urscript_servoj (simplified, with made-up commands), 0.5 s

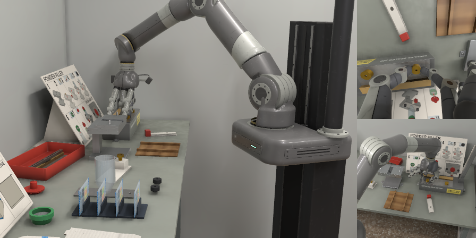R joints 63 39 9 80 -23 73 -134, 411 -523 98, 3 5 -100, 52 85 5, 18, tips 0 -23 175, 30 121 160, 0 19 177, -30 121 160. Torso joints 691. Base. Camera 819 1273 493, -32 -92 -22, -94 33 2
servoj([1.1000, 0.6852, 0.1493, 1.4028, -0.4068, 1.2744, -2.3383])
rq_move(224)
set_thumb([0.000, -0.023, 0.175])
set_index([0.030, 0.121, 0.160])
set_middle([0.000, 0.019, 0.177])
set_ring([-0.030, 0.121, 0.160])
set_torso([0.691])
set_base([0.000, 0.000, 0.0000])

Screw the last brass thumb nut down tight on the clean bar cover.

servoj([0.9513, 0.6463, -0.0732, 1.4662, -0.2172, 1.1805, -1.4030])
rq_move(250)
set_thumb([0.000, -0.008, 0.170])
set_index([0.030, 0.106, 0.170])
set_middle([0.000, -0.002, 0.168])
set_ring([-0.030, 0.106, 0.170])
set_base([0.000, 0.000, -0.0001])
